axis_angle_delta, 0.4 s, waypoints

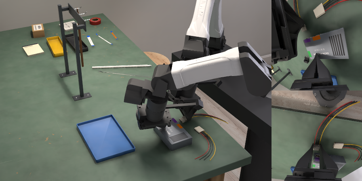R 302 -106 19, 26 -4 -96, 2 100 -4, 20. L 417 -75 39, -11 -41 -91, 25 87 -42, 0. Camera 977 810 840, -39 -75 -54, -88 47 -2

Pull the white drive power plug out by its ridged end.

right position: 4.3 -1.1 6.0; rotation: 0.15 -0.10 -0.98 13.9; gripper: 1.0
left position: 0.0 0.0 0.0; rotation: -0.68 -0.69 0.23 0.2
